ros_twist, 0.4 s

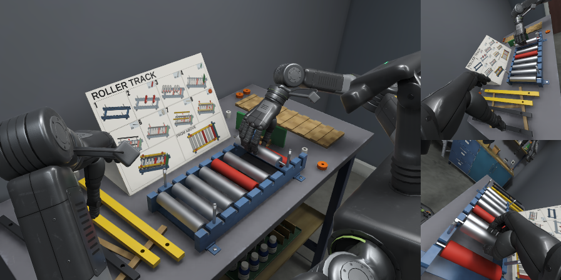R 478 -104 94, 0 12 -99, 1 99 12, 28, tips 14 25 124, 21 68 125, 4 68 125, -13 68 122, -28 65 109. L 447 393 284, 11 -13 -98, -63 76 -17, 96, tips 15 12 123, 21 -106 124, 4 -106 125, -13 -107 122, -28 -104 102. Base. Camera 1 607 693, 57 -60 -56, -72 -70 2

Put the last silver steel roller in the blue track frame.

right_twist: {linear: {x: -0.002, y: 0.001, z: -0.032}, angular: {x: 0.00, y: 0.00, z: 0.02}}
right_gripper: {position: 0.014}
right_thumb: {thumb_x: 0.000, thumb_y: 0.000, thumb_z: 0.000}
right_index: {index_x: 0.000, index_y: 0.000, index_z: 0.000}
right_middle: {middle_x: 0.000, middle_y: 0.000, middle_z: 0.000}
right_ring: {ring_x: 0.000, ring_y: 0.000, ring_z: 0.000}
right_little: {little_x: 0.000, little_y: 0.000, little_z: 0.000}
left_twist: {linear: {x: 0.000, y: 0.000, z: 0.000}, angular: {x: 0.00, y: 0.00, z: 0.00}}
left_gripper: {position: 0.096}
left_thumb: {thumb_x: 0.000, thumb_y: 0.000, thumb_z: 0.000}
left_index: {index_x: 0.000, index_y: 0.000, index_z: 0.000}
left_middle: {middle_x: 0.000, middle_y: 0.000, middle_z: 0.000}
left_ring: {ring_x: 0.000, ring_y: 0.000, ring_z: 0.000}
left_little: {little_x: 0.000, little_y: 0.000, little_z: 0.000}
cmd_vel: {linear: {x: 0.000, y: 0.000}, angular: {z: 0.000}}
